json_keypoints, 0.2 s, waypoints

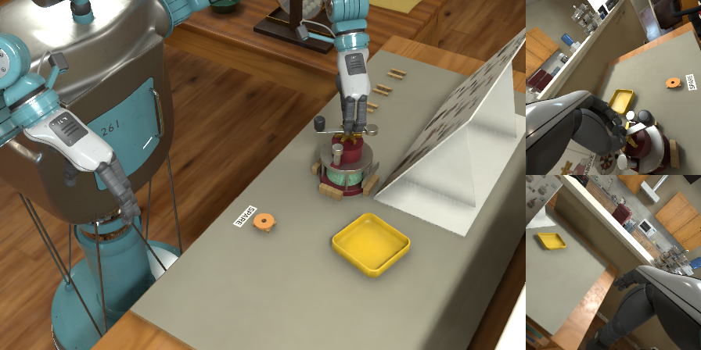R 433 -305 315, 0 0 -100, 100 0 0, 96, tips 15 -12 123, 21 106 124, 4 106 125. L 568 196 165, 0 1 -100, -71 70 1, 17, tips 15 -30 124, 24 -62 125, 6 -62 125. Base. Camera 993 -702 944, -42 60 -68, 83 55 -3
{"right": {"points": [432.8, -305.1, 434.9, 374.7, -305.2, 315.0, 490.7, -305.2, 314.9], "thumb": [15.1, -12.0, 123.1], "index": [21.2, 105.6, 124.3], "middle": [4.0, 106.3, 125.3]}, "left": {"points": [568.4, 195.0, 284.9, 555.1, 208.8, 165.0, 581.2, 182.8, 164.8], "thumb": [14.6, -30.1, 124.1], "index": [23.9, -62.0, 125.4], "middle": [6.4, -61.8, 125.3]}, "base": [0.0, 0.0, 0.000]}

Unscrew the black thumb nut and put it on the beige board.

{"right": {"points": [432.8, -305.2, 435.6, 374.8, -305.3, 315.6, 490.8, -305.3, 315.6], "thumb": [15.0, -12.0, 123.1]}, "left": {"points": [568.6, 195.3, 285.4, 557.7, 199.5, 165.5, 578.3, 191.0, 165.4], "thumb": [16.9, -49.0, 118.1], "index": [22.2, -53.4, 122.9], "middle": [6.0, -52.6, 121.7]}, "base": [0.0, 0.2, 0.000]}
